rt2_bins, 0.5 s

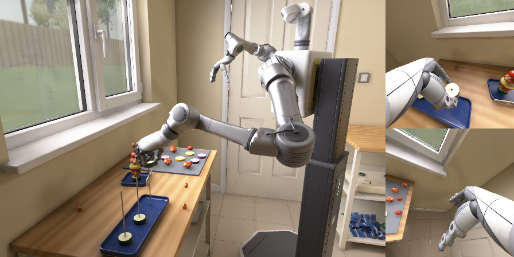R 559 -59 430, 0 0 -100, 100 0 0, 104, tips 9 -10 133, 25 112 135, 7 113 135, -11 113 131. L 300 699 191, 39 -16 -91, -38 -93 0, 23, tips 14 -20 134, 16 -71 135, 7 -47 72, -11 -45 64. Base. Camera -397 1192 536, 67 -70 -26, -73 -69 -1

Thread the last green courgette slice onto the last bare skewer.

0 128 128 128 128 128 128 0 128 128 128 128 128 128 128 128 128 128 128 128 128 128 52 128 128 128 235 128 128 128 128 128 128 128 128 128 128 128 128 128 128 128
